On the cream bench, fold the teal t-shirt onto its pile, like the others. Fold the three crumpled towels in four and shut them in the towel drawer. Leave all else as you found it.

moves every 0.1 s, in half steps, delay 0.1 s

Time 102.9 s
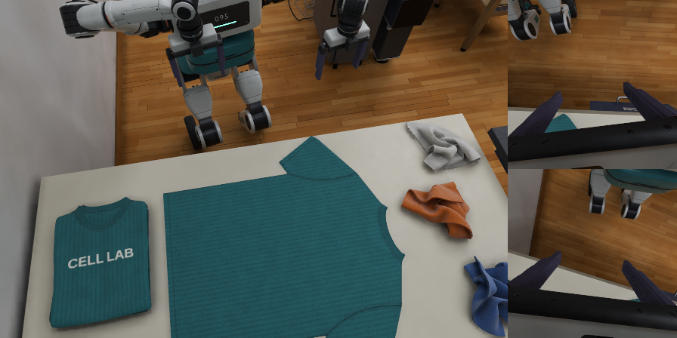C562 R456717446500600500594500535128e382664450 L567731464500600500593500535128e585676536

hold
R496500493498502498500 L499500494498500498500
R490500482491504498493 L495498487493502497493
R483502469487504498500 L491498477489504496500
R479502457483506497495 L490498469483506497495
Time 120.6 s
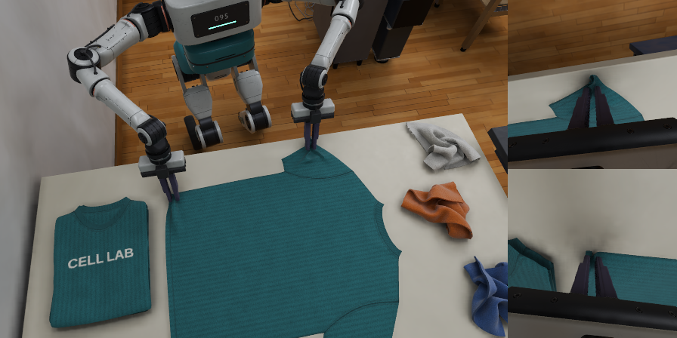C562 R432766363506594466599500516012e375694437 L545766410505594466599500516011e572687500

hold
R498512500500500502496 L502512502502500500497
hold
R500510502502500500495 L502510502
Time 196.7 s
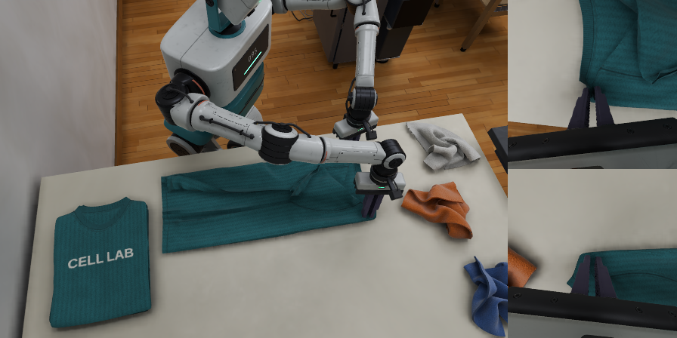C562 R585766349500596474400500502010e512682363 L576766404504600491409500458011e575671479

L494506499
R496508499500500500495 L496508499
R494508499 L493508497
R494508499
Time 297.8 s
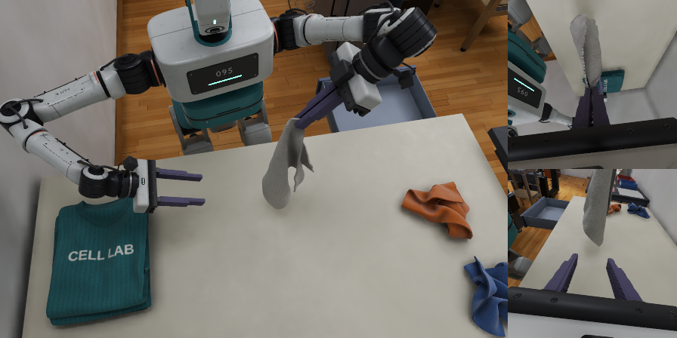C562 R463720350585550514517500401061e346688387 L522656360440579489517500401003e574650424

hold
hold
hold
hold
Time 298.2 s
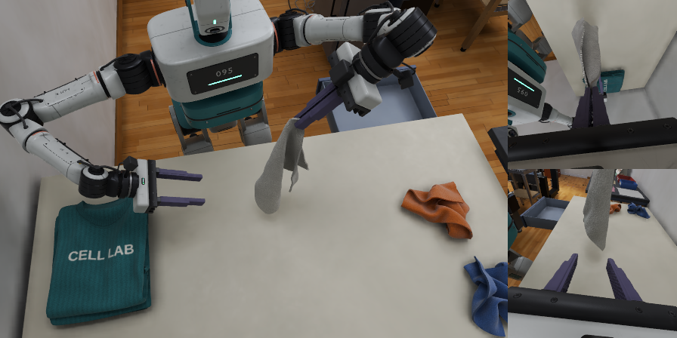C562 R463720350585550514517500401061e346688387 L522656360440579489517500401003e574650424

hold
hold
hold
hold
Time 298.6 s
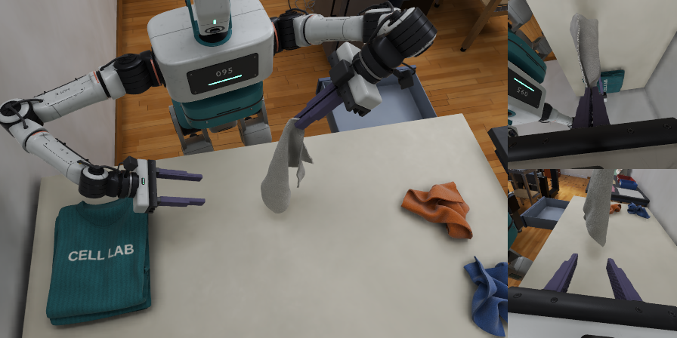C562 R463720350585550514517500401061e346688387 L522656360440579489517500401003e574650424

hold
hold
hold
hold
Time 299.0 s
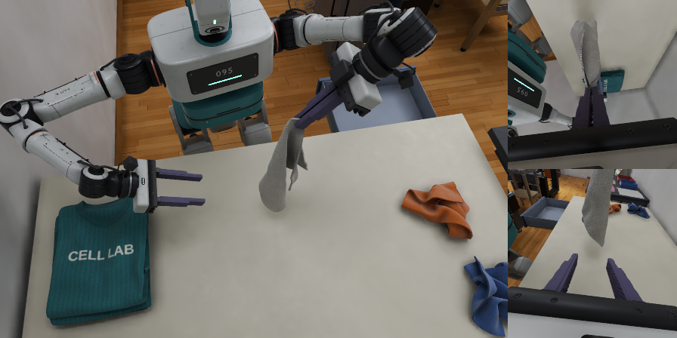C562 R463720350585550514517500401061e346688387 L522656360440579489517500401003e574650424

hold
hold
hold
hold
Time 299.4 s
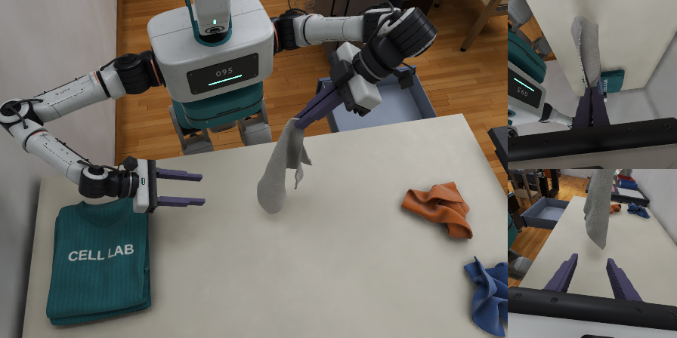C562 R463720350585550514517500401061e346688387 L522656360440579489517500401003e574650424

hold
hold
hold
hold
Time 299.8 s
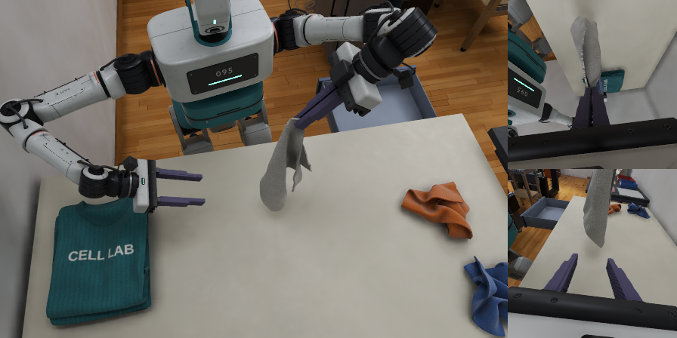C562 R463720350585550514517500401061e346688387 L522656360440579489517500401003e574650424

hold
hold
hold
hold
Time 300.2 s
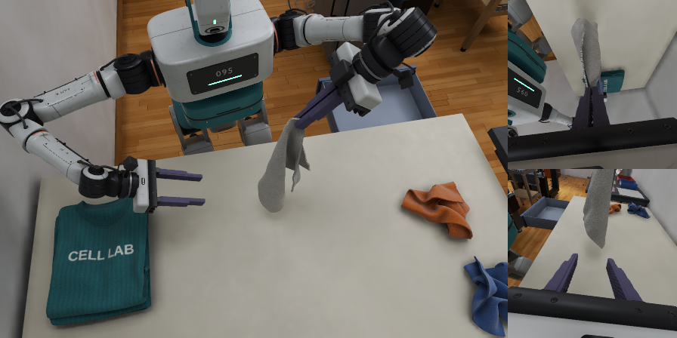C562 R463720350585550514517500401061e346688387 L522656360440579489517500401003e574650424

hold
hold
hold
hold
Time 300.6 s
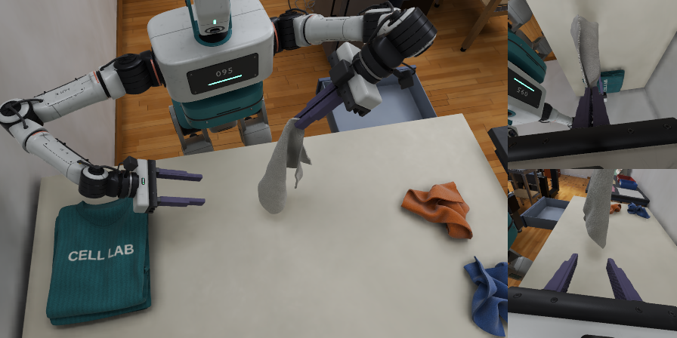C562 R463720350585550514517500401061e346688387 L522656360440579489517500401003e574650424

hold
hold
hold
hold
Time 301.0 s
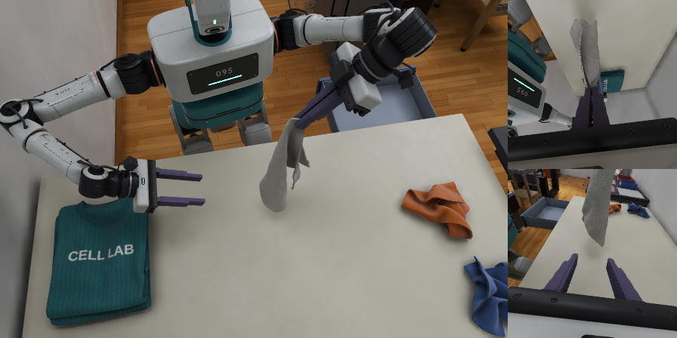C562 R463720350585550514517500401061e346688387 L522656360440579489517500401003e574650424

hold
hold
hold
hold
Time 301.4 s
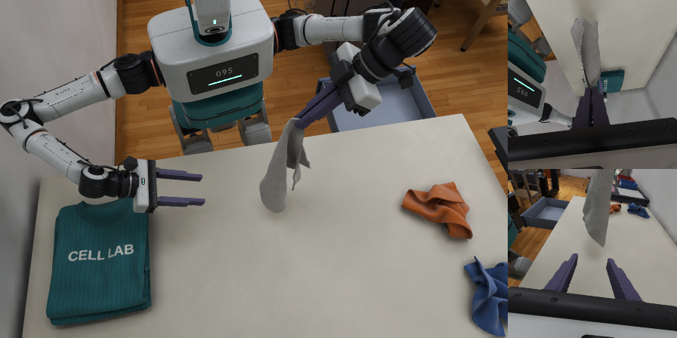C562 R463720350585550514517500401061e346688387 L522656360440579489517500401003e574650424

hold
hold
hold
hold
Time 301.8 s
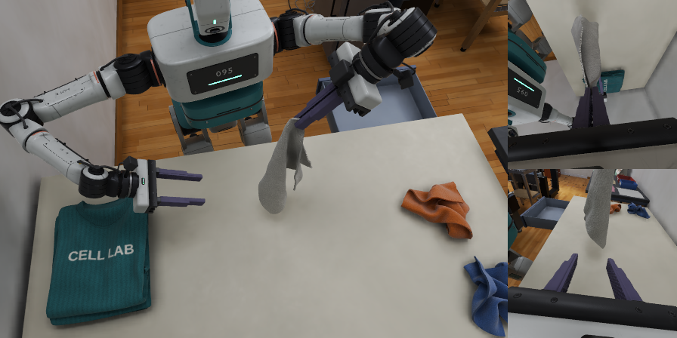C562 R463720350585550514517500401061e346688387 L522656360440579489517500401003e574650424

hold
hold
hold
hold
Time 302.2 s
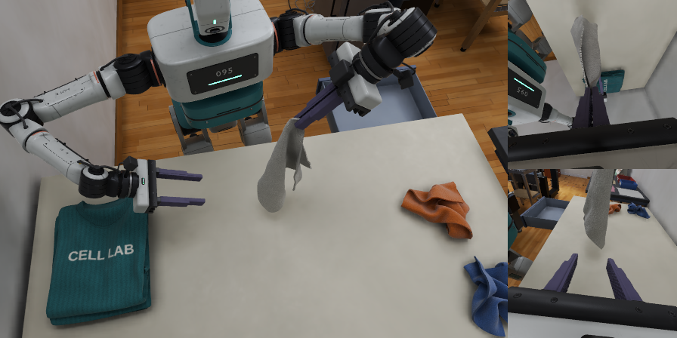C562 R463720350585550514517500401061e346688387 L522656360440579489517500401003e574650424

hold
hold
hold
hold
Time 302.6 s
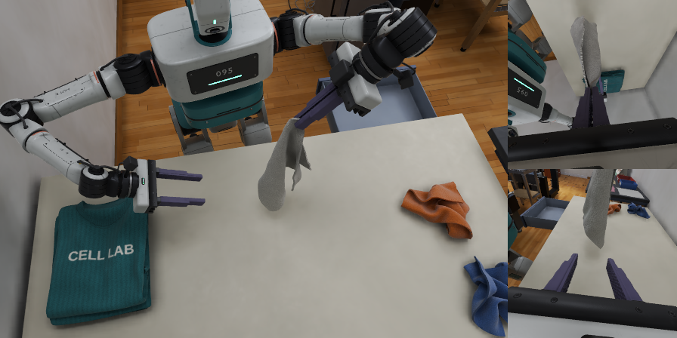C562 R463720350585550514517500401061e346688387 L522656360440579489517500401003e574650424

hold
hold
hold
hold
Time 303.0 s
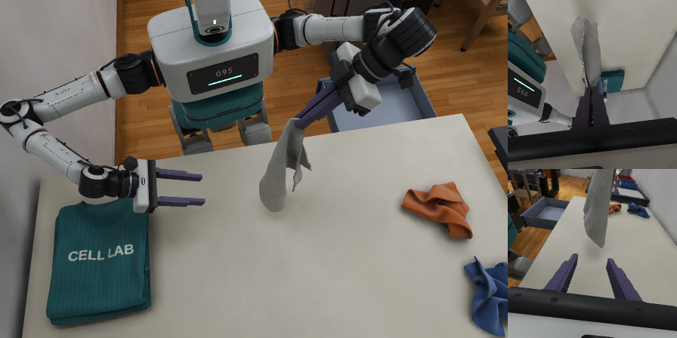C562 R463720350585550514517500401061e346688387 L522656360440579489517500401003e574650424

hold
hold
hold
hold
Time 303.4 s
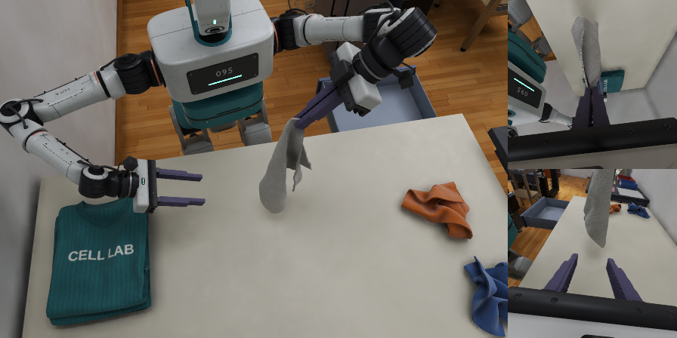C562 R463720350585550514517500401061e346688387 L522656360440579489517500401003e574650424

hold
hold
hold
hold
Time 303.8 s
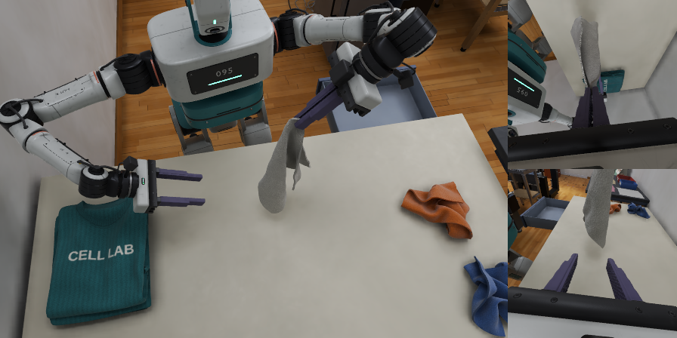C562 R463720350585550514517500401061e346688387 L522656360440579489517500401003e574650424

hold
hold
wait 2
L498500500500504498500
L498502502495508497500
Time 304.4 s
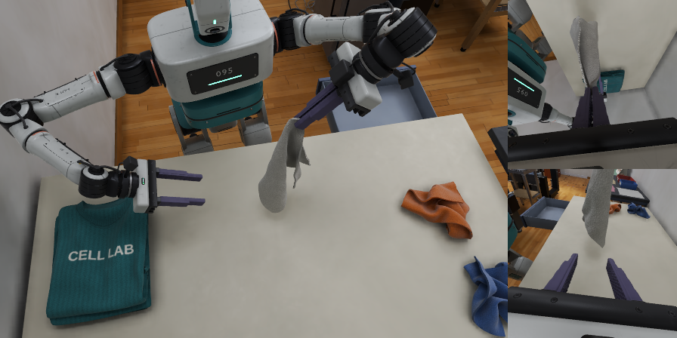C562 R463720350585550514517500401061e346688387 L522656360440579489517500401003e574650424

L498504502493514495500
L500506502490518492500
L500508502488520490500
L498506502486520491500
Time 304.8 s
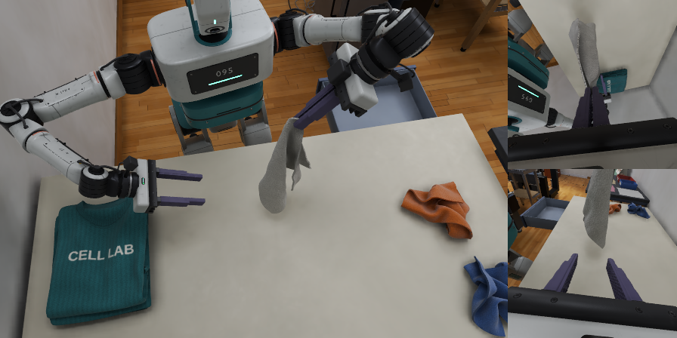C562 R463720350585550514517500401061e346688387 L522658360443581491506493400003e573650423

L498506502486520491500
L498506502488520490500
L496506503488522490500
L498506502486522491500
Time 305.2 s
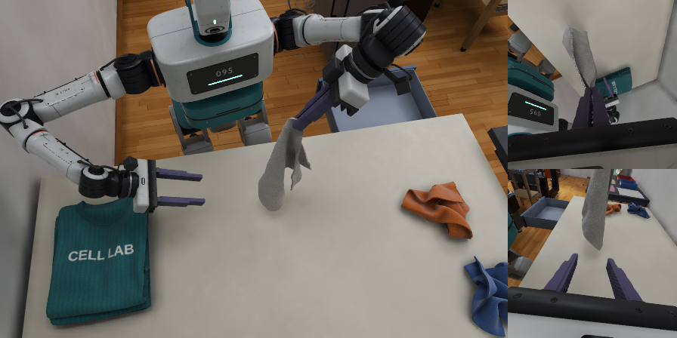C562 R463720350585550514517500401061e346688387 L521659361447585491489483402003e572650422

L500506502486520491500
L500506502486520491500
L498506500486520491500
L498506500486520491500
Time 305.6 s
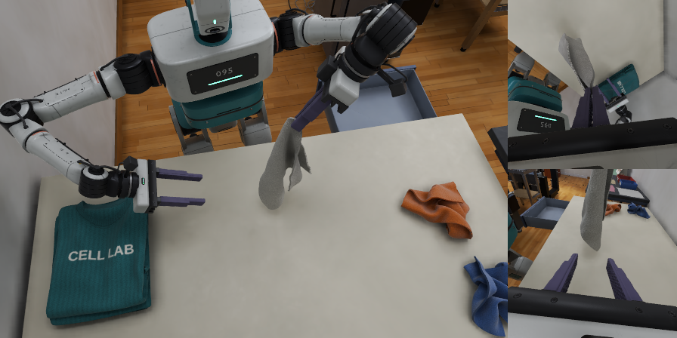C562 R463720350585550514517500401061e346688387 L521660361452587490472474407003e572649422

L498506502488522490500
L498506502488522490500
L498506500486520491500
L500506500486520491500
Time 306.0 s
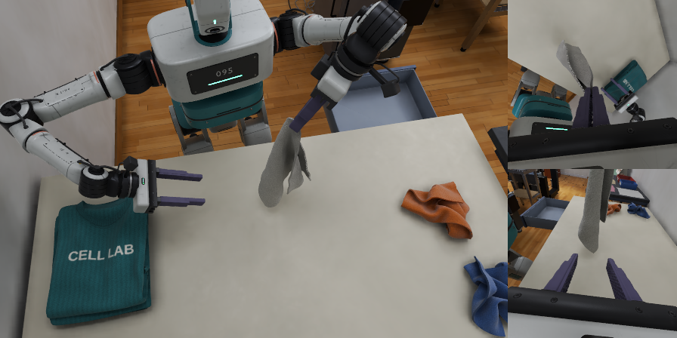C562 R463720350585550514517500401061e346688387 L521662361457590488455468416003e572649422

L500506502488522490500
L498506502488520490500
L496506501486520491500
L498506500486522491500
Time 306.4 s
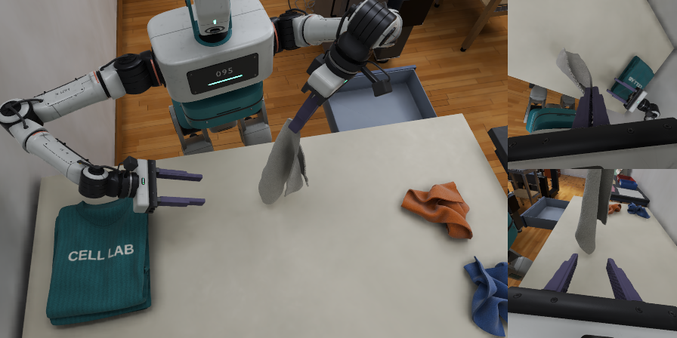C562 R463720350585550514517500401061e346688387 L520663362462591485441464428003e573650423

L500506500488522490500
L498506500488520490500
L498506502486520491500
L498504502486522491500
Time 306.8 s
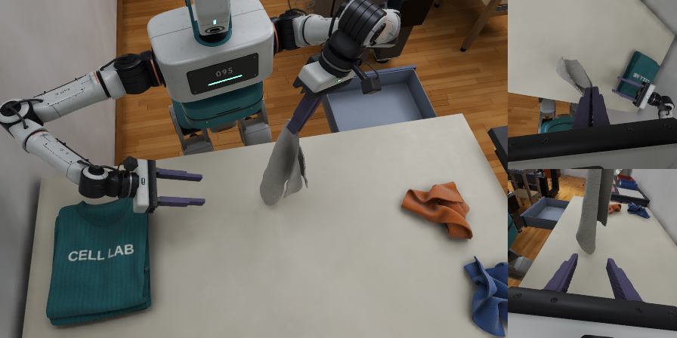C562 R463720350585550514517500401061e346688387 L520665362466592482427462442003e574650423

L498504500486522491500
L498506498488520490500e502500508
L498506500488520490500
L498504500486520491500
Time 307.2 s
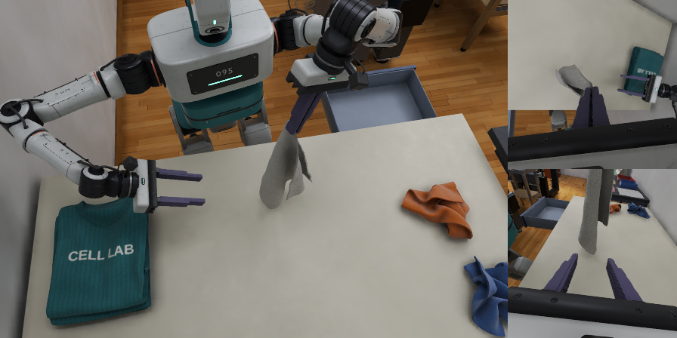C562 R463720350585550515517500401061e346689387 L520666362471593477415464461003e574651424

L498504500486520491500
L498506500488522492500
L498504500488520492500
L500504500488518492500
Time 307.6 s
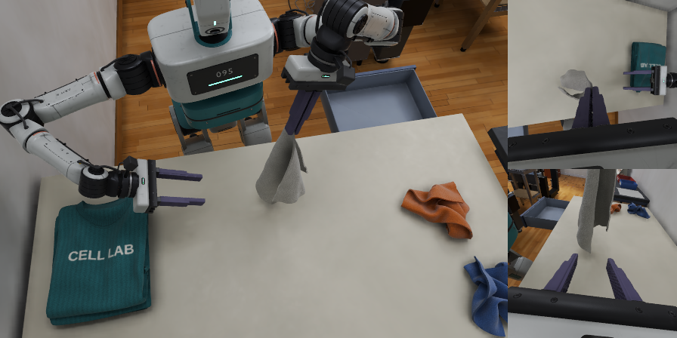C562 R463720350585550514517500401061e346689387 L519667362472592473409466477003e576652425

L498502500491514494500
L498502500493510495500
L500502500497506496500
hold
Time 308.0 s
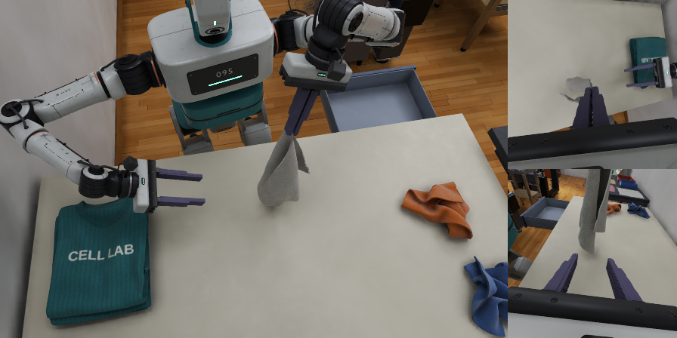C562 R463720350585550514517500401061e346689387 L519668362474591469406469487003e577652426

hold
hold
hold
hold
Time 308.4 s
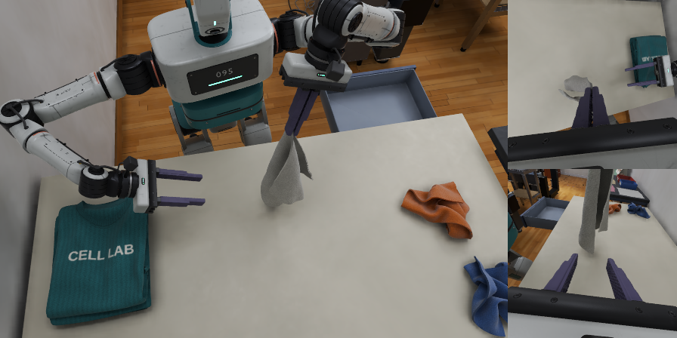C562 R463720350585550514517500401061e346689387 L519668362474592470406469488003e577652426

hold
hold
hold
hold
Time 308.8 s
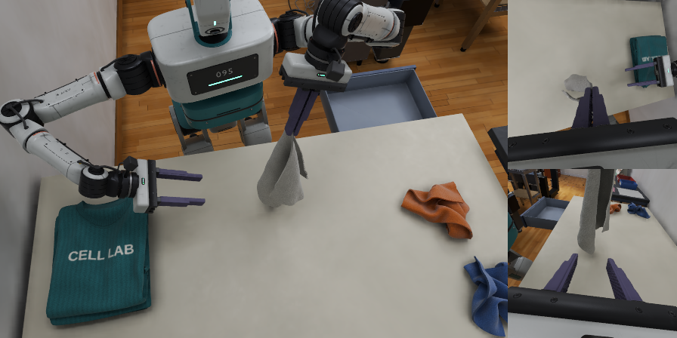C562 R463720350585550514517500401061e346689387 L519668362474592470406469488003e577652426

hold
hold
hold
hold
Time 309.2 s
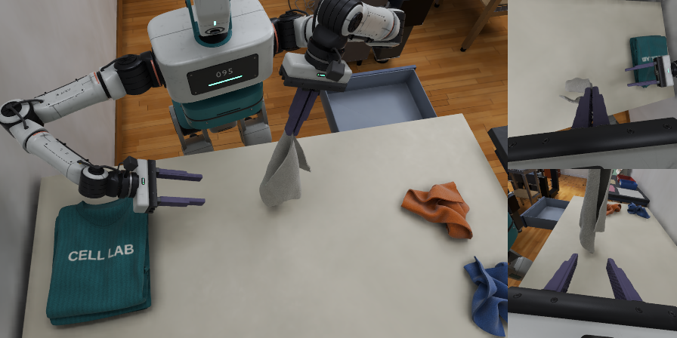C562 R463720350585550514517500401061e346689387 L519668362474592470406469488003e577652426

hold
hold
hold
hold
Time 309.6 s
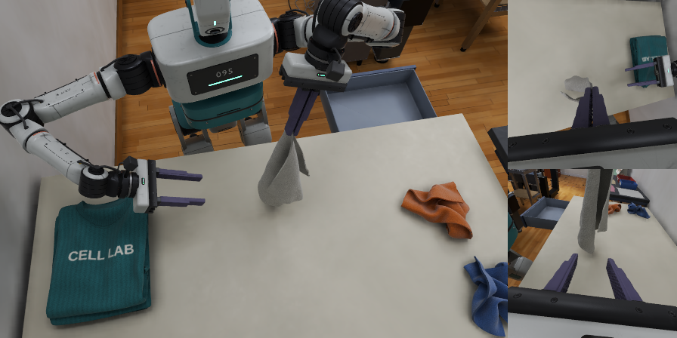C562 R463720350585550514517500401061e346689387 L519668362474592470406469488003e577652426

hold
hold
hold
hold
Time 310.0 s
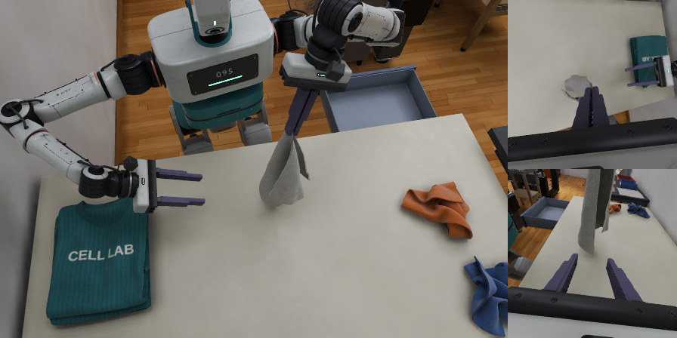C562 R463720350585550514517500401061e346689387 L519668362474592470406469488003e577652426

hold
hold
hold
hold
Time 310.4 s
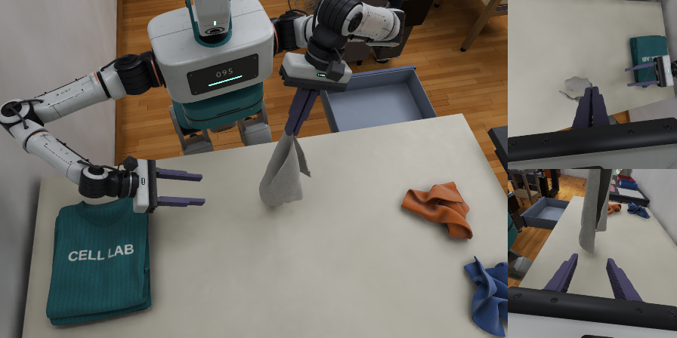C562 R463720350585550514517500401061e346689387 L519668362474592470406469488003e577652426

hold
hold
R508502498
R515506495500498498497 L500504500
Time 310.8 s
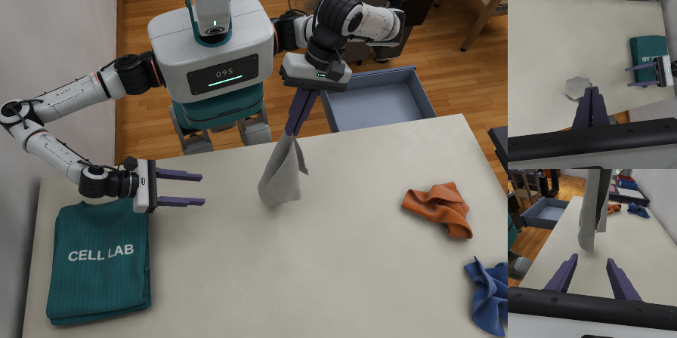C562 R463720350586550514517500401061e346688386 L519668362474592470406469488003e577652426

R525512493501498496500e514488481 L500508500
R533516491503498493500 L500510500
R536514489500500492500 L500508500
R536516489500500492500 L500508500
